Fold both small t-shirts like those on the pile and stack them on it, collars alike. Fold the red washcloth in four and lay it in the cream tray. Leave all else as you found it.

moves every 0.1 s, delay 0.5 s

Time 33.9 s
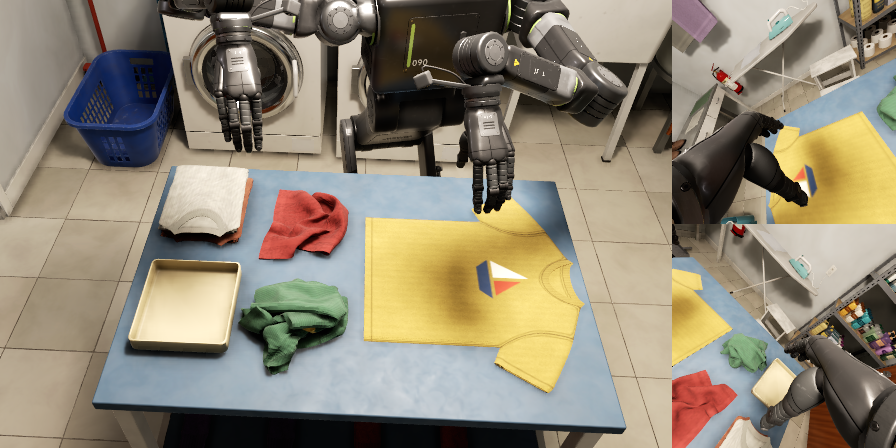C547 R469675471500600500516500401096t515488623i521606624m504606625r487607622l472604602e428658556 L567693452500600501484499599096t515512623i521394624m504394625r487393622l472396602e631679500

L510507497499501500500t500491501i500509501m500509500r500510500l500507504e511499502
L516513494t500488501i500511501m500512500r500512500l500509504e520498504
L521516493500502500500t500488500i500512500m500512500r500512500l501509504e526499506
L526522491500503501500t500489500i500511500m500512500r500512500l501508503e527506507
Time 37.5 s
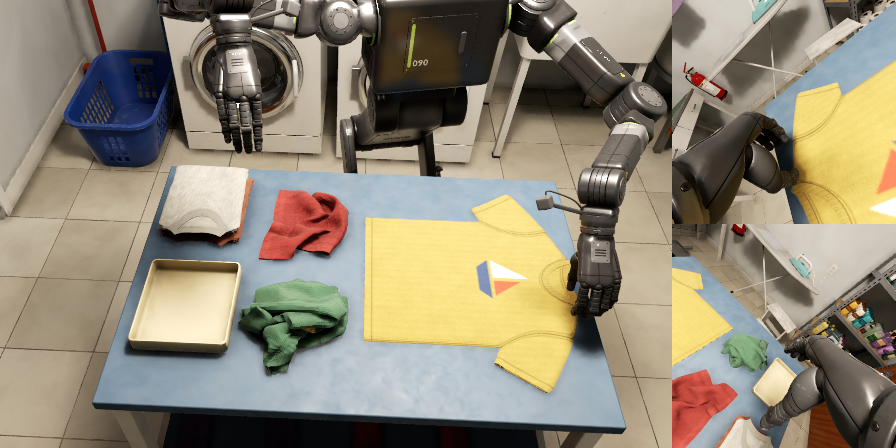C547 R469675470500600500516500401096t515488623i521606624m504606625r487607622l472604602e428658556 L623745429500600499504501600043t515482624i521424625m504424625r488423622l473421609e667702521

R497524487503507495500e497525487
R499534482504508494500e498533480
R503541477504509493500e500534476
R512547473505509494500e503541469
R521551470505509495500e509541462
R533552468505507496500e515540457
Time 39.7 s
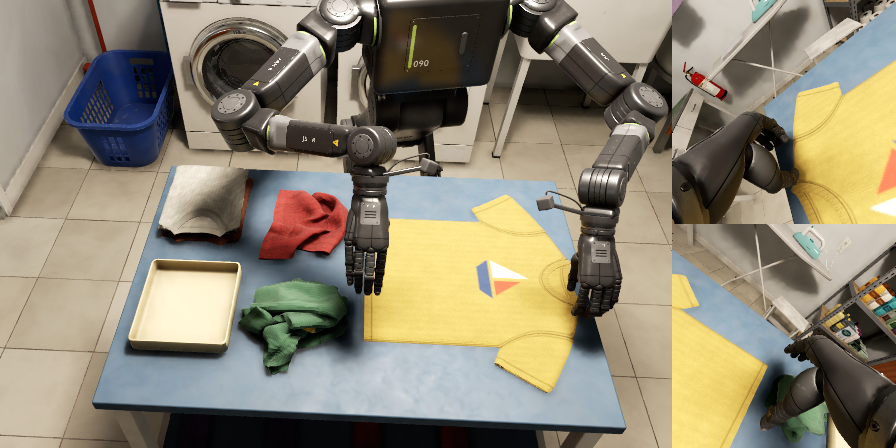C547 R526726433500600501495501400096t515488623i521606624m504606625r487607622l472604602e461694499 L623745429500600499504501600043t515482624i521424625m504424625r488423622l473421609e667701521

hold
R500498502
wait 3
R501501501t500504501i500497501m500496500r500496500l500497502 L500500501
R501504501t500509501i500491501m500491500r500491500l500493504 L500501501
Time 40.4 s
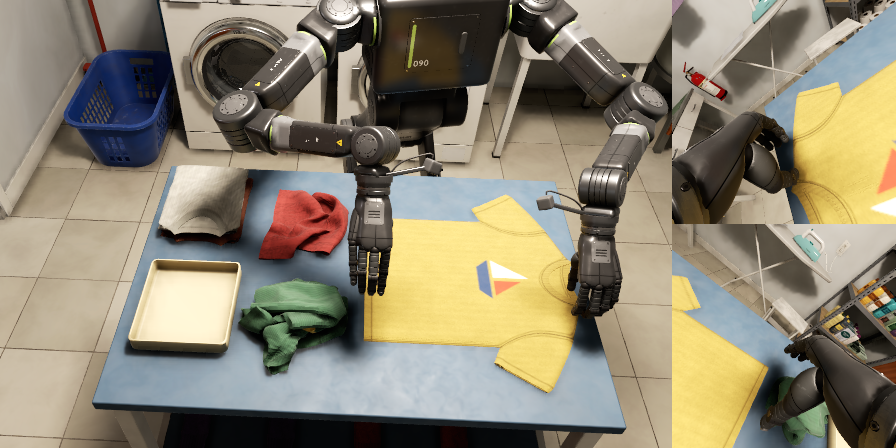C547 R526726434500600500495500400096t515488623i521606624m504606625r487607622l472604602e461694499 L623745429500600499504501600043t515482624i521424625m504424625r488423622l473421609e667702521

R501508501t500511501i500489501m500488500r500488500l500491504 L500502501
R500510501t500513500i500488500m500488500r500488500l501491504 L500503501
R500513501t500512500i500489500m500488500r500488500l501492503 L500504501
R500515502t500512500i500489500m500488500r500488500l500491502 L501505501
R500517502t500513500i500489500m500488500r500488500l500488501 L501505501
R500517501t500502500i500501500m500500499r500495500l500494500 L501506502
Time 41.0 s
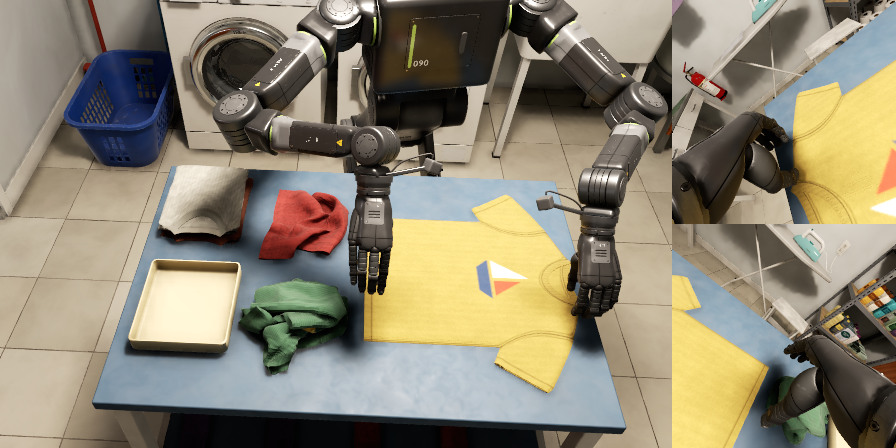C547 R527727434500600501495501400085t515497624i521596626m504598625r488598622l472598606e461695499 L623746429500600499504501600043t515482624i521424625m504424625r488423622l473421609e667702521

R500517501t501512499i500495500m500498500r500496500l500496500 L500506502
R501518501t499500500i500497500m500497500l500498500 L500506501
R501517501t500503500r500497500l500497500 L500506501
R500517502m500498500 L500506501
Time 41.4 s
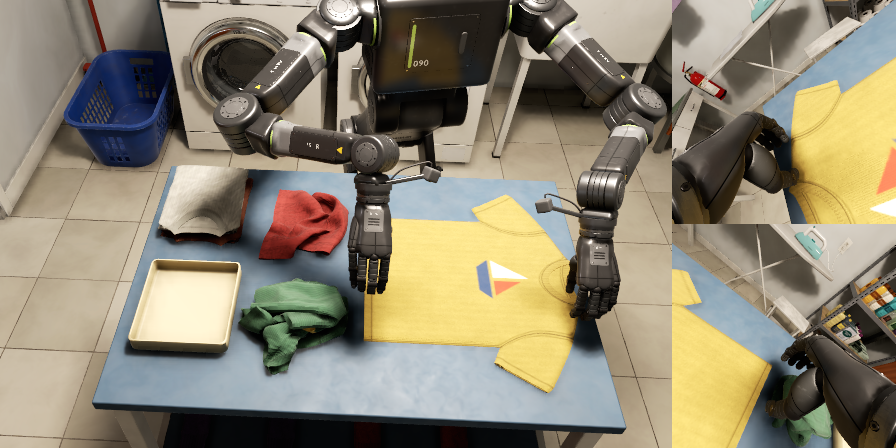C547 R527733434500600501495501400055t515512624i521582626m504582625r488582622l473585609e461697500 L623748429500600499504501600043t515482624i521424625m504424625r488423622l473421609e667703521

R500517502t501518497i500490499m500497500 L500506501
R500517501t500501500i500497500m500498500e500504502 L500505501
R501517501t500496500 L500506502
R501517501 L501506502
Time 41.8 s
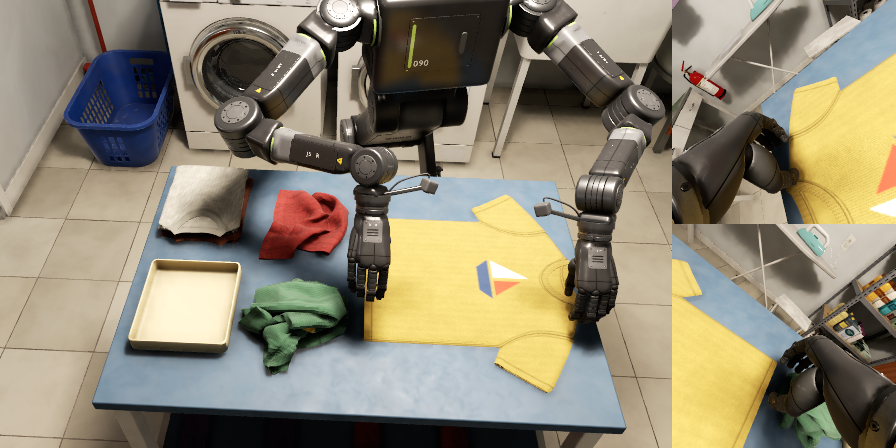C547 R527741434500600501495501400047t515517624i521579626m504579625r488578622l473580609e461700501 L623751429500600499504501600043t515482624i521424625m504424625r488423622l473421609e666704521

R501517502 L501506501
R500517501 L501505501
R500515501 L500505501
R500513501 L500504501
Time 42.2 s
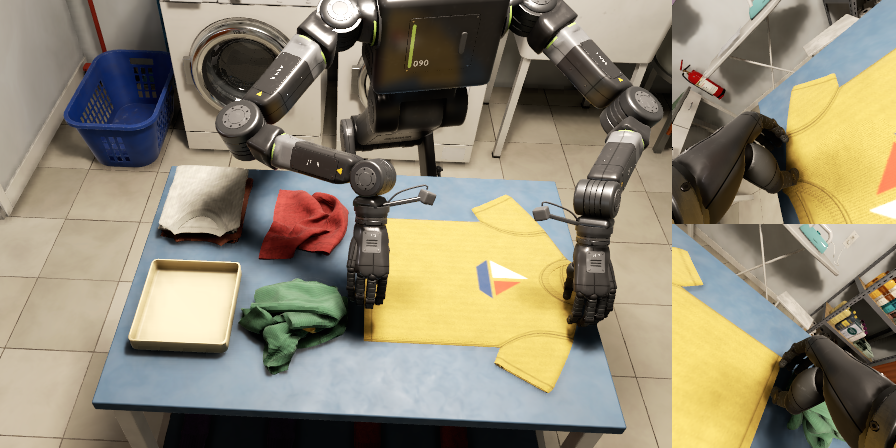C547 R527747434500600501495501400036t515524624i521574625m504577625r488577622l473579609e461702502 L623753429500600499504501600043t515482624i521424625m504424625r488423622l473421609e666705522

R500509502 L500503501
R500505501
R500502501
hold
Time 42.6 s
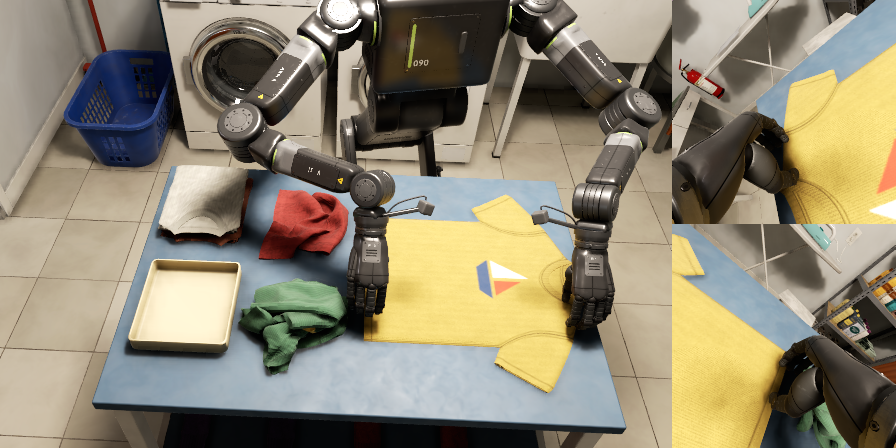C547 R527754434500600500495500400043t515518624i521575626m504577625r488577622l473579609e461705503 L623756430500600499504501600043t515482624i521424625m504424625r488423622l473421609e666706522

hold
R500499501
hold
R500500501 L500500501
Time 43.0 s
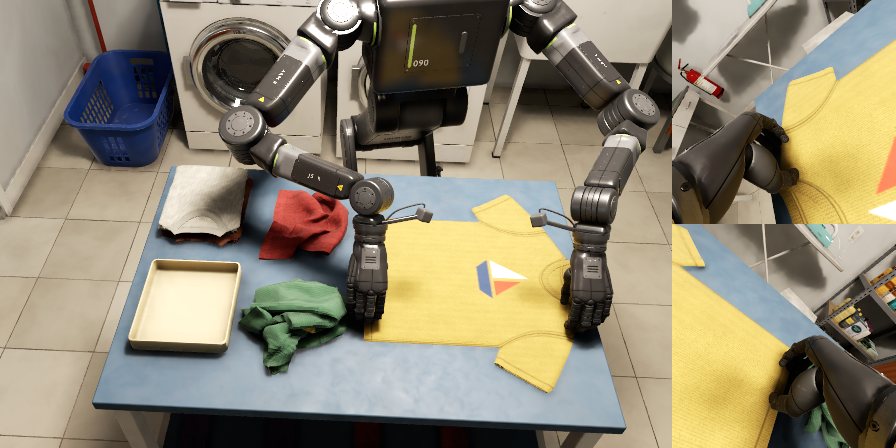C547 R527757434500600500495500400043t515517624i521576626m504577625r488577622l473579609e462707503 L623757430500600499504501600043t515482624i521424625m504424625r488423622l473421609e666707522

R500502501 L500502501
R501503501 L500503501
hold
R500501501500500500500i500501500
hold
Rt500500501
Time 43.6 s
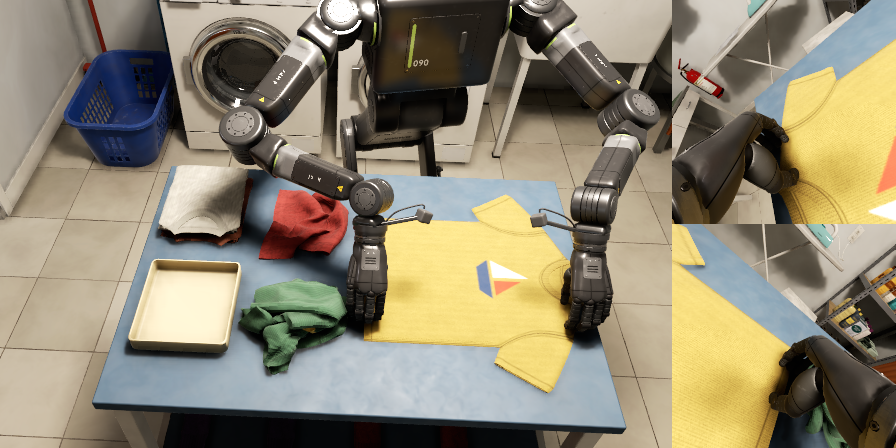C547 R527758434500600500495500400043t515517624i521575626m504576625r488577622l473579609e462707503 L623758430500600499504501600043t515482624i521424625m504424625r488423622l473421609e666707522

Ri500502500 Li500499500
Rm500500501
hold
Lt499501501
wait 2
Rt500506500i500495500m500495500r500495500l500494500 L501501501501501500500t500495500i500505500m500505500r500505500l500506500
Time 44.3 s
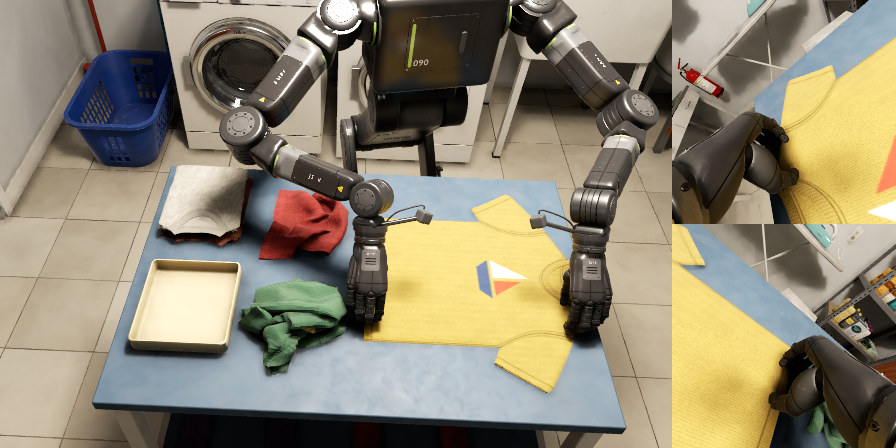C547 R527758434500600500495500400044t515517625i521576625m504576625r488577622l473579609e462707504 L623758430500600499504501600043t515482624i521424625m504424625r488423622l473421609e665707522

L501502501t500494500
Rt500506500i500495500m500495500r500495500l500495500 Lt500494500i500505500m500505500r500505500l500505500
Rt500506499i500495500m500495500r500495500l500495500 L500502500500500499500t500494500i500505500m500505500r500505500l500505500
Rt500506499i500495500m500495500r500495500l500495500 Lt500494499i500505500m500505500r500505500l500505500
Rt500506500i500495500m500495500r500495500l500495500 Lt500493499i500505500m500505500r500505500l500505500
Ri500495500m500495500r500495500l500495500 L501502501i500505500m500505500r500505500l500505500
Rt500504500i500495500m500495500r500495500l500495500 Lt500495500i500505500m500505500r500505500l500505500
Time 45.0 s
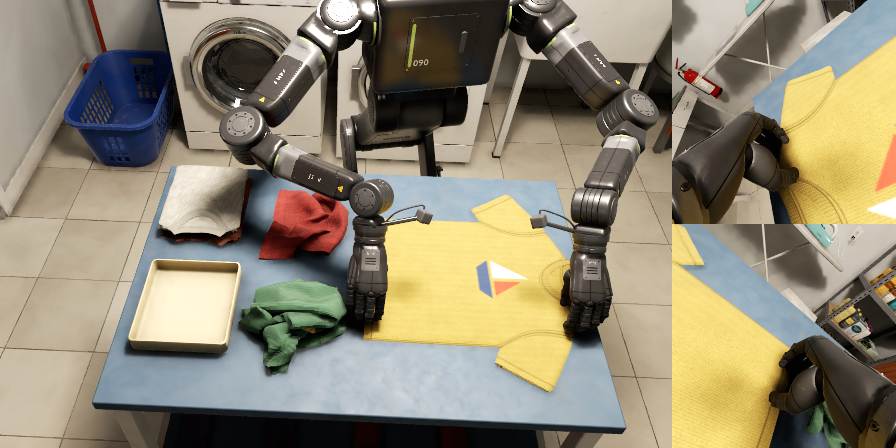C547 R527758434500600500495500400035t515521625i521572625m504571625r488572622l472573609e462707503 L623758430499600500505500600035t515479625i521428625m504429625r488428622l473427609e665707522

Rt500506500i500494500m500495500r500495500l500495500 Lt500496500i500505500m500505500r500505500l500505500
Rt500506500i500494500m500495500r500495500l500495500 Lt500496500i500506500m500505500r500505500l500505500
Rt500506500i500494500m500495500r500495500l500495500 Lt500495500i500506500m500505500r500505500l500505500
Rt500507499i500494500m500495500r500495500l500495500 Lt500495500i500506500m500506500r500505500l500505500
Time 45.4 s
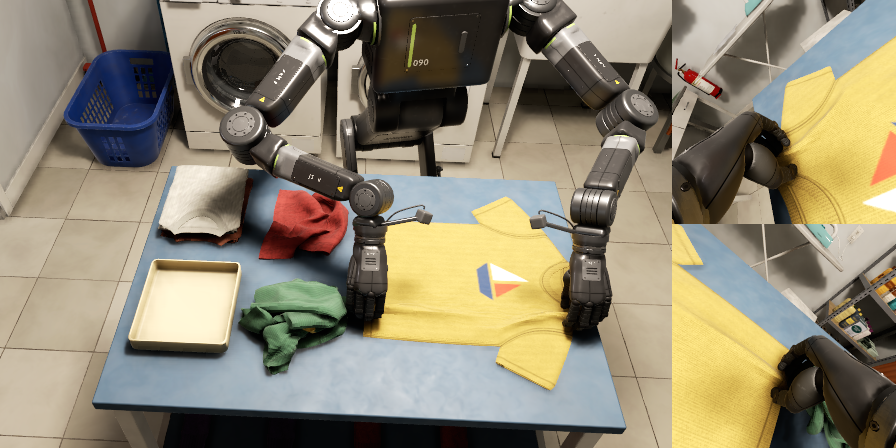C547 R527758434500600500495500400025t515526625i521566626m504566625r488567622l472568609e462707503 L623758429500600500505500600025t515473624i521433625m504434625r488434622l472432609e665707522

Rt500507499i500494499m500495500r500494500l500495500 Lt500495500i500506500m500506500r500505500l500505500
Rt500507499i500493499m500495500r500494500l500495500 Lt500495500i500506500m500506500r500505500l500505500
Rt500506500i500494500m500495500r500494500l501495500 Lt500494500i500506500m500506500r500506500l500505500
Rt500506500i500495500m500495500r500494500l501495500 Lt500494500i500507499m500506500r500506500l500505500
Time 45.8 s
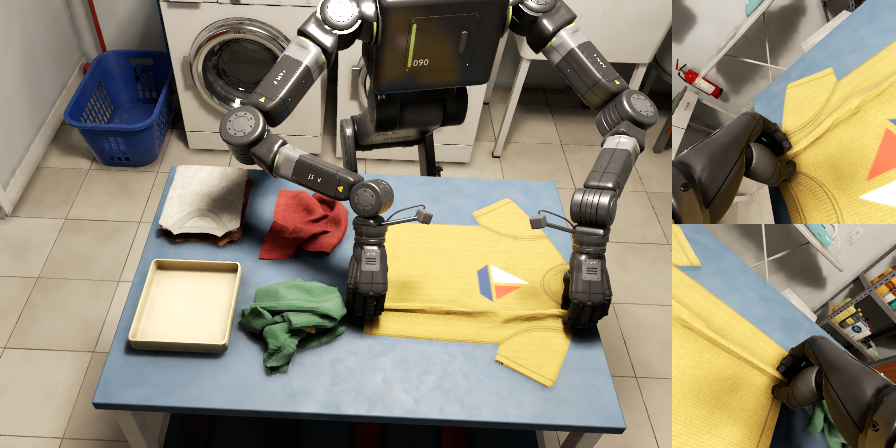C547 R527758434500600500495500400012t515531625i521559626m504559625r488559622l472561609e462707503 L623758429500600500505500600013t515469625i521440626m504441626r488441622l472440609e665707522

Rt500503500i500494499m500495500r500495500l500495500 Lt500495499m500504499r500506500l501505500
Rt500505499i500496499m500498500l500496500 Lt502477492i499514495m501508496
Rt501523492i499487495m500494497 Lt505460481i497522490m501513493
Rt504540480i497479490m501490494 Lt507450470i496528485m502516491
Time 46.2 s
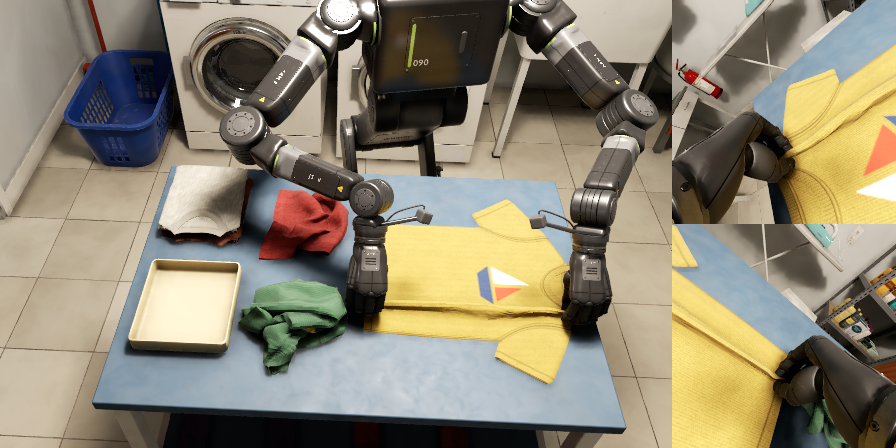C547 R527758434500600500495500400002t515536625i521553626m504553625r488553622l472555609e462707503 L623758429500600500505500600004t515465625i521446626m504447626r488446622l472445609e665707522

Rt507550469i496472485m501486491 Lm503516491
Lt507452470
Rm500488493 Li495529484m503514492
hold
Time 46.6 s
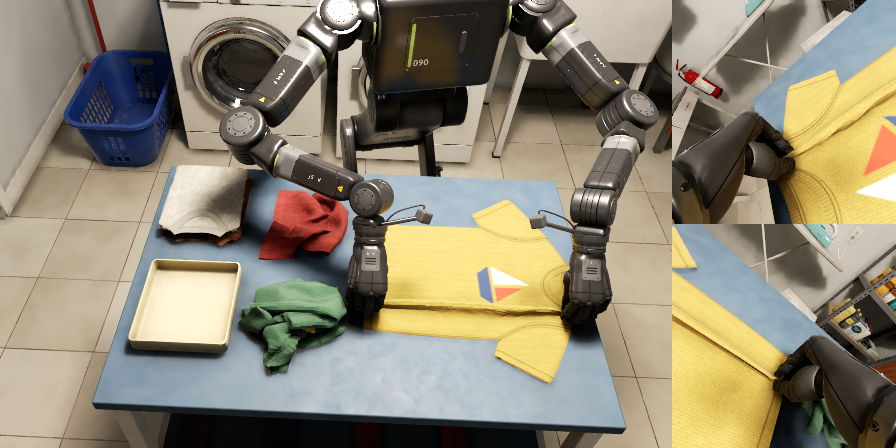C547 R527758434500600500495500400000t516536626i522552626m504551626r488547622l472549609e462707503 L623758429500600500505500600001t515465626i522449626m504449627r488453622l473451609e665707522

Rm499488493
hold
hold
hold
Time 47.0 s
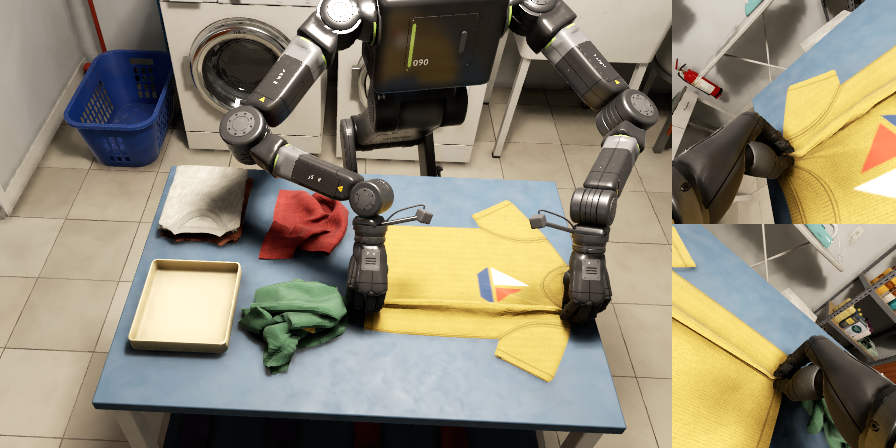C547 R527758434500600500495500400000t516539625i522552626m506549625r488547622l472549609e462707503 L623758430500600500505500600000t515462625i522449626m503452626r488453622l473451609e665707522

Rt506548470
hold
hold
Ri496470484
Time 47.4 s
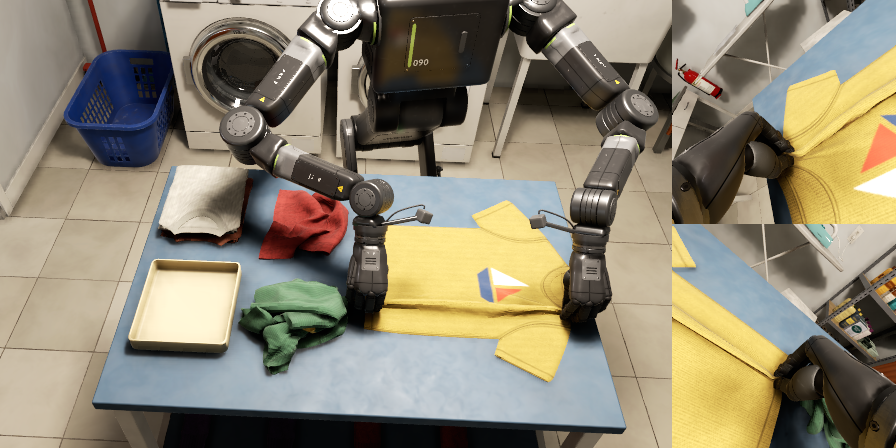C547 R527758434500600500495500400000t516539625i522552626m504548624r488547622l472549609e462707503 L623758430500600500505500600000t515461625i522449626m503451626r488453622l473451609e665707522

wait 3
R500498502 L501498502
R499495504 L502494503
R499489506 L502489505e507493502
R499483508 L502483508
R501478512 L501478512
R501476515 L501476515t507453471
R501475517 L501475516
R500475518e493489501 L501475518
R501477519e493489501 L501476519
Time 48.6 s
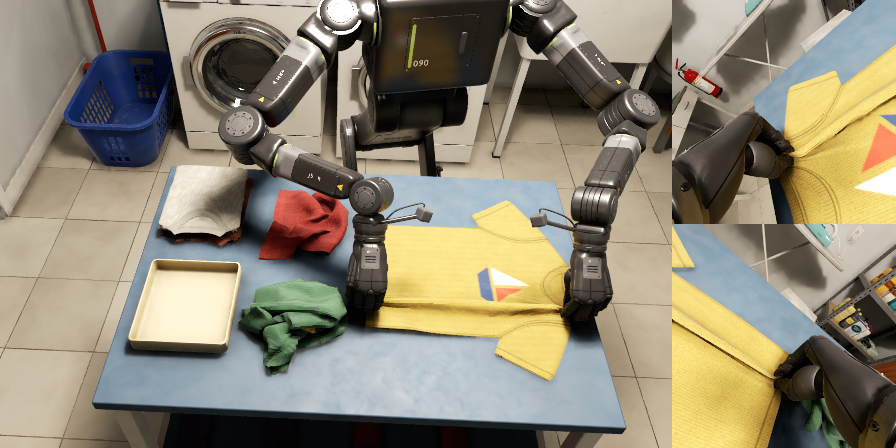C547 R527756435500600500495500400000t516540625i522553626m504548624r488547622l472549609e460706504 L624756431500600501505499600000t515461625i522448626m503451626r488453622l473451609e667705523

R500477519e494490501 L501477520
R501478520e495492501 L501478520
R501478520 L501478520
R501478521 L501478520
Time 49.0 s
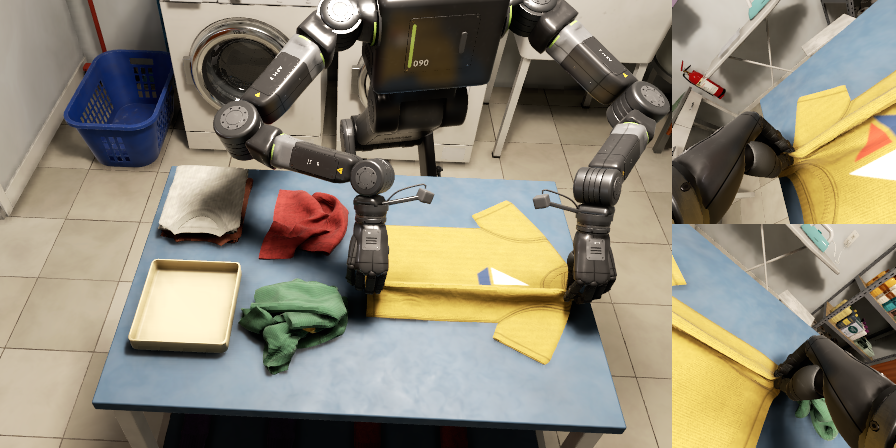C547 R527746442500600500495500400000t516540625i522553626m504548624r488547622l472549609e458703504 L624746437500600500505500600000t515460625i522448626m503451626r488453622l473451609e672702525

R501479521 L501478521
R501479522 L502479522
R501480522 L501480522
R501480522 L501480522
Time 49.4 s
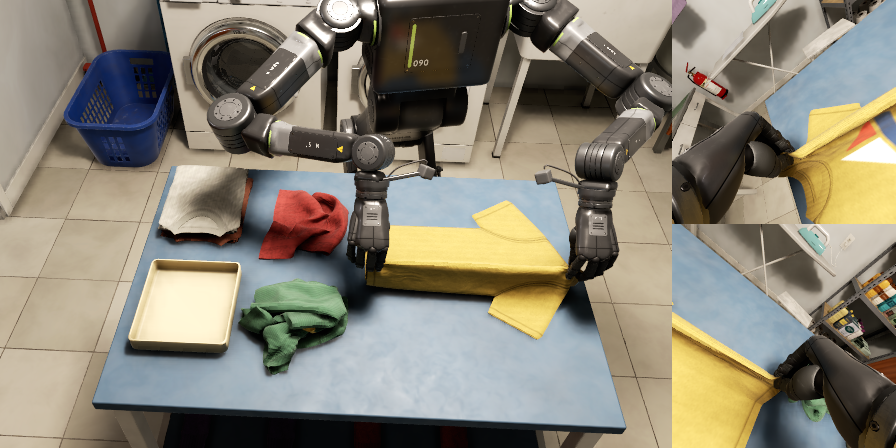C547 R527738448500600500495500400000t516540625i522553626m504548624r488547622l472549609e456699505 L624738443500600500505500600000t515460625i522448626m503451626r488453622l473451609e677699529

R501481523 L501480522
R501481523 L501481523
R501481523 L501481523e510489510
R501481524 L501481524
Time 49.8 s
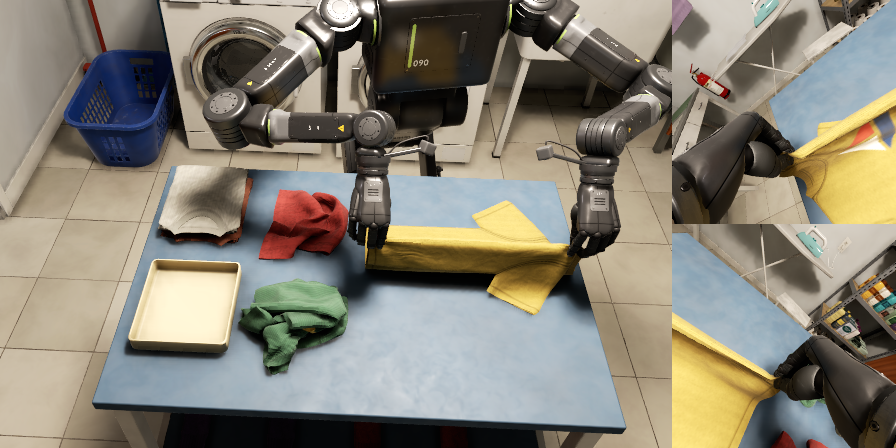C547 R528730457500600500495500400000t516540625i522553626m504548624r488547622l472549609e454697505 L625730452500600500505500600000t515460625i522448626m503451626r488453622l473451609e681696532

R501482523 L501483524
R501484521e500491496 L501484521
R500487518e499487497 L501487518
R500491514e498486498 L500490513
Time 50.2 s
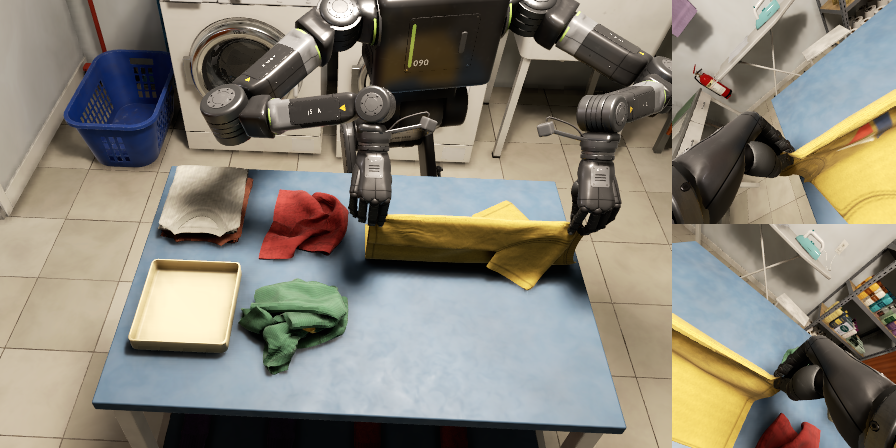C547 R528723464500600500495500400000t516540625i522553626m504548624r488547622l472549609e454694505 L625723460500600500505500600000t515460625i522448626m503451626r488453622l473451609e684693536

R500493510e499488499 L500492510
R500496506
L500498503
hold
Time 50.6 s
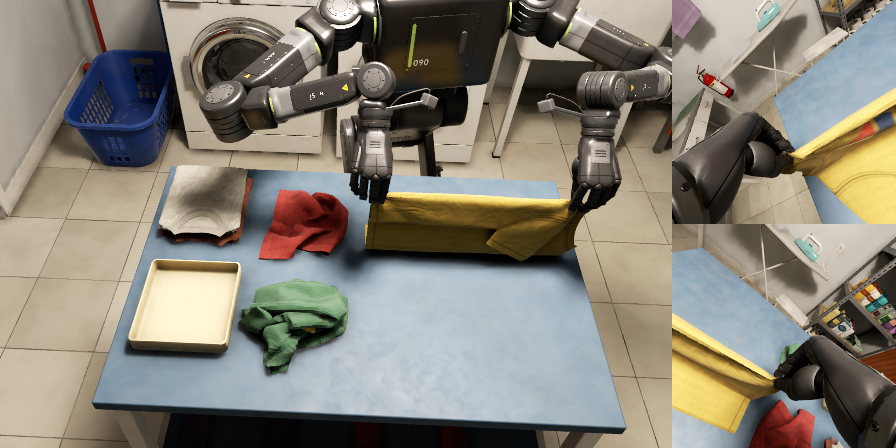C547 R529717473500600500495500400000t516540625i522553626m504548624r488547622l472549609e454691504 L626717468500600500505500600000t515460625i522448626m503451626r488453622l473451609e687690540

hold
hold
hold
hold
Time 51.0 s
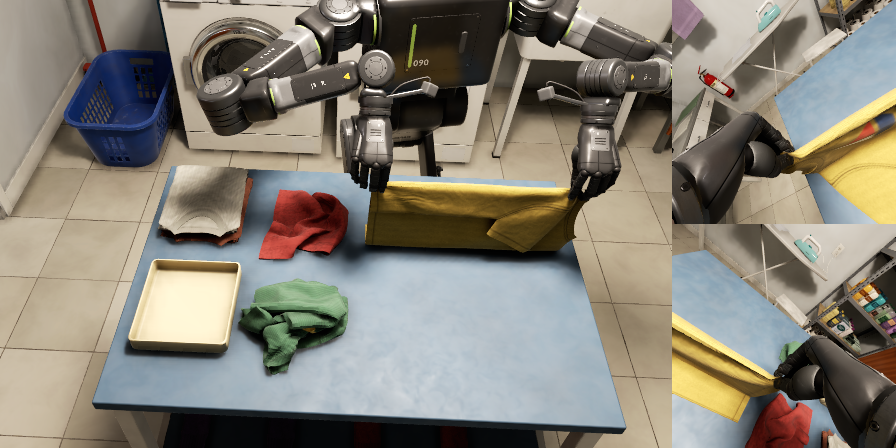C547 R529715476500600500495500400000t516540625i522553626m504548624r488547622l472549609e453688504 L626715471500600500505500600000t515460625i522448626m503451626r488453622l473451609e688689541

hold
R500499501
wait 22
R500500498 L500500498
R500502495 L500502495
R499504491501500500500 L499504491501500500500
R499506488 L499505487
R498508483502500500500 L499507483501500500500
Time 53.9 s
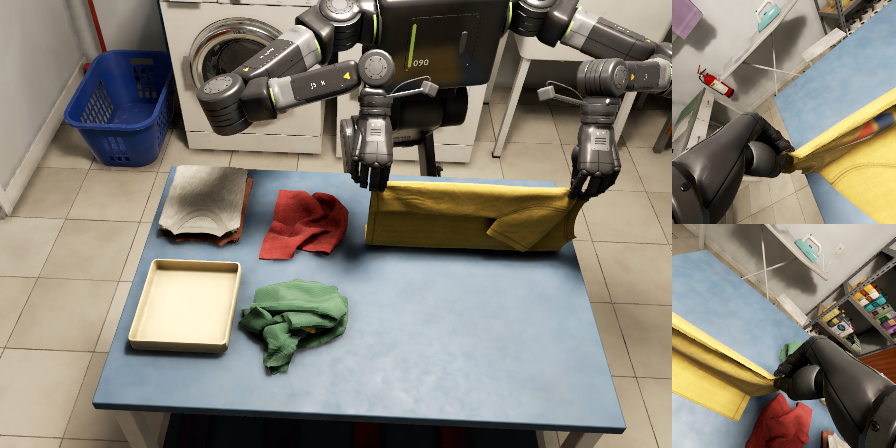C547 R529715476500600500495500400000t516540625i522553626m504548624r488547622l472549609e453688504 L626715471500600500505500600000t515460625i522448626m503451626r488453622l473451609e688689541

R499510481 L499509481502500500500
R499511480502500500500 L499511480
R499511480502500500500 L499512479502500500500
R499512480502500500500 L499513480502500500500
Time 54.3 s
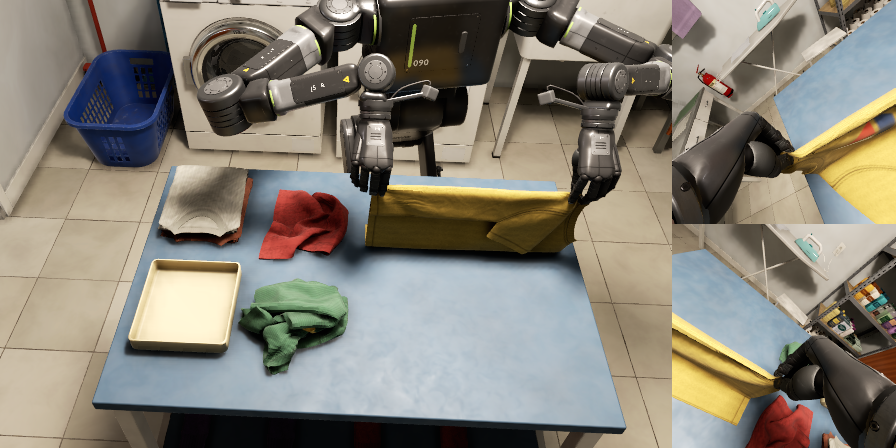C547 R528717472500600501495501400000t516540625i522553626m504548624r488547622l472549609e453688504 L625717467500600502505498600000t515460625i522448626m503451626r488453622l473451609e687690539

R499513480502500500500 L499513481502500500500
R499514481502500500500 L499514482502500500500
R499514482502500499500 L499514482502500500500
R499515483503500499500 L499515483503500500500
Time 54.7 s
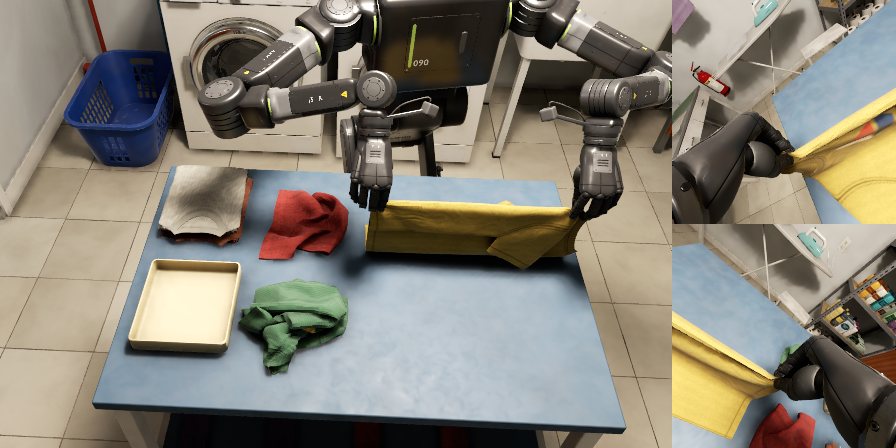C547 R528722464500600505495505400000t516540625i522553626m504548624r488547622l472549609e454690504 L625721459500600505505495600000t515460625i522448626m503451626r488453622l473451609e683692534

R499516483503500500500 L499516483503500499500
R499516484503500500500 L499516483503500499500
R499516484503500500500 L499516483503500500500e488502488
R499516484503500500500e505503497 L499516484503500500500e489501489
